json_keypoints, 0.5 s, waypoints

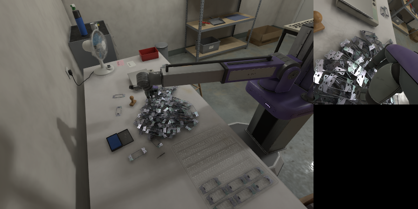R 794 -167 131, -3 16 -99, -42 -90 -13, 13, tips 15 23 122, 16 72 123, 7 31 71, -8 28 65, -16 31 57. Base. Camera 891 629 819, -12 -73 -68, -97 24 -9
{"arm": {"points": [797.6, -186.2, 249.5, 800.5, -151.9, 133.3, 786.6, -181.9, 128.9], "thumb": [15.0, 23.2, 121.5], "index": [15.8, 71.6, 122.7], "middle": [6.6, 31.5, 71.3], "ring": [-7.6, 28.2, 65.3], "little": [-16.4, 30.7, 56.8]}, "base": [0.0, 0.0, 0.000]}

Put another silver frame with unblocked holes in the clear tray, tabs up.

{"arm": {"points": [797.7, -185.7, 252.9, 797.6, -157.3, 135.8, 789.2, -175.5, 133.2], "thumb": [16.5, 33.9, 119.2], "index": [16.8, 61.1, 121.1], "middle": [6.6, 32.4, 69.6], "ring": [-7.8, 28.3, 64.1], "little": [-15.8, 30.8, 57.2]}, "base": [-0.1, 0.1, 0.000]}
